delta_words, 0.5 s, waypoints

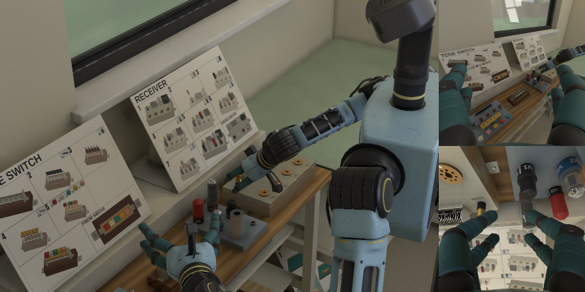R 28 1115 1665, -51 75 42, -66 -3 -75, 36, tips 18 -26 131, 19 26 131, -19 26 131, -19 -26 131. L -88 821 1059, -23 7 97, 97 2 23, 112, tips 19 66 131, 19 -66 131, -19 -66 131, -19 66 131. Base. Camera 1241, -1 52 86, 100 2 0

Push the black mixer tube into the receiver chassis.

R right 13 down 3 near 28 tipaway 3 ccw 27 tipleft 2 close 1i500500500r500500500 L right 0 tipaway 0 B500500500
